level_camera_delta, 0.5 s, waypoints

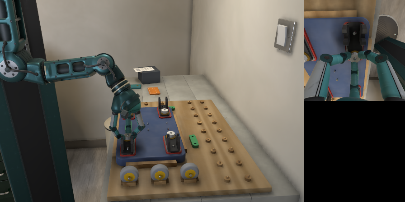R -85 448 757, 0 100 0, -89 0 46, 19, tips 0 -17 150, 16 9 150, -15 8 150. Base. Camera 1323, -1 40 92, 100 1 0

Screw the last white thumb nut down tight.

R499499500500542500485t500523485i470483477m530483477 B500500500
